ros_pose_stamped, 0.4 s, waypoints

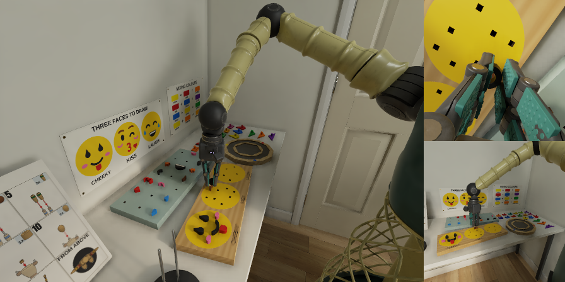R 654 -307 81, 1 0 -100, 98 -21 1, 13. Base. Camera 751 277 510, -15 -89 -43, -99 16 0
pose: {position: {x: 0.6537, y: -0.3068, z: 0.0807}, orientation: {x: 0.778, y: 0.628, z: 0.006, w: 0.004}}
gripper: {position: 0.0134}
base: {forward: 0.0000, left: 0.0000, turn_left: 0.000}

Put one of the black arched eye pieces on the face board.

pose: {position: {x: 0.6259, y: -0.3048, z: 0.0632}, orientation: {x: 0.846, y: 0.533, z: 0.001, w: 0.000}}
gripper: {position: 0.0075}
base: {forward: 0.0001, left: 0.0000, turn_left: 0.000}
